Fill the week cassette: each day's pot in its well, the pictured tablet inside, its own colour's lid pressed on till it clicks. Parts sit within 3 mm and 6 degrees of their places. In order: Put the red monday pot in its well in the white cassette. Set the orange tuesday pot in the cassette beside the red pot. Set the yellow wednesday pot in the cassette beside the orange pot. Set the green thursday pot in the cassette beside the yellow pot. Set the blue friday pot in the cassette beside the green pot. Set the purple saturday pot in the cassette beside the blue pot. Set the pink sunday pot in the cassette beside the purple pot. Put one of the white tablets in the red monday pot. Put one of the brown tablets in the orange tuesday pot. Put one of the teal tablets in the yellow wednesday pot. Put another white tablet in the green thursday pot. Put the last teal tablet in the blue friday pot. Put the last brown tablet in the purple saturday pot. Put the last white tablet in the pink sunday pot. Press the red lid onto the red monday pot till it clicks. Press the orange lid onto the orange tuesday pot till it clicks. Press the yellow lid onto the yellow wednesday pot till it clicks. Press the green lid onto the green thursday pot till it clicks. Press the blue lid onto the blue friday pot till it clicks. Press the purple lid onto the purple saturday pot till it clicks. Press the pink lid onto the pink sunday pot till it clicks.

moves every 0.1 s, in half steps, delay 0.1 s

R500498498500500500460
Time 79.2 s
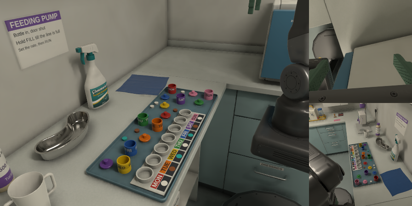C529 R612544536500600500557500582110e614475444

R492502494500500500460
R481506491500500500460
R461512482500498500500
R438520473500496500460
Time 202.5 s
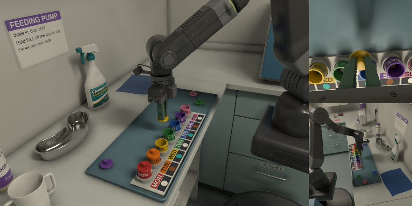C529 R500607416500600501544499590013e568485415

R492492396
R495500408
R497508438
R498512468
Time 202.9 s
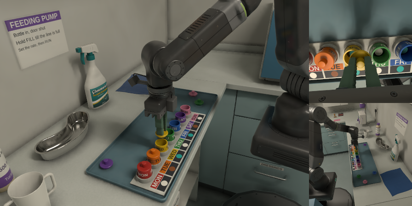C529 R499606395500600501544499590013e568487405

R499510490
R502504498
hold
hold
hold
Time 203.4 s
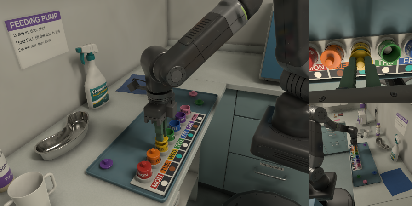C529 R498608393500600500544500590013e567488403

hold
hold
R502498504
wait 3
R500506500
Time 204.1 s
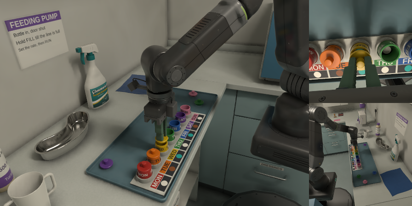C529 R498608393500600500544500590013e567488403

R500512502
R500514502
R502514502
R502516500
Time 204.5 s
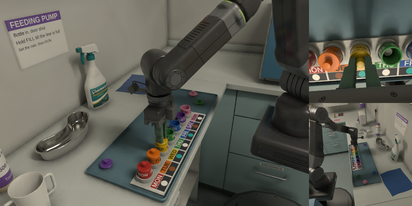C529 R498610393500600500544500590013e566489403

R502516500
R502520502500502500500
R502522502500502500497
R502522502
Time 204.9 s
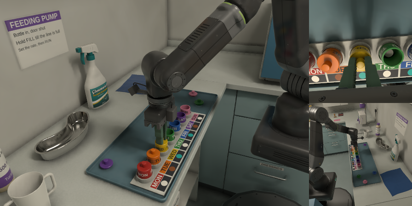C529 R498611393500600500544500590013e565489402

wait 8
R502510502
R502500502500500498513
R502498502
hold
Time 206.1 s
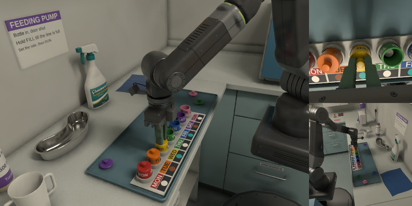C529 R498611393500600500545500590013e565489403

hold
hold
hold
R502486500
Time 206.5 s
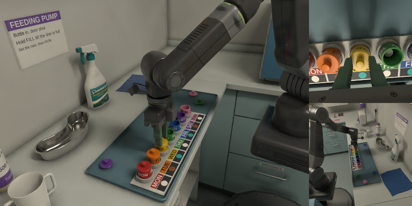C529 R498611393500600500545500590026e565489403

R502472502
R504452506
R509442512
R517458527
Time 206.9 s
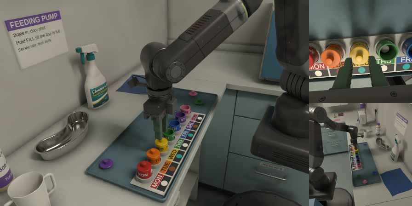C529 R499604394500600500545500590026e568487404

R529482547
R540502568
R549512584
R553516591
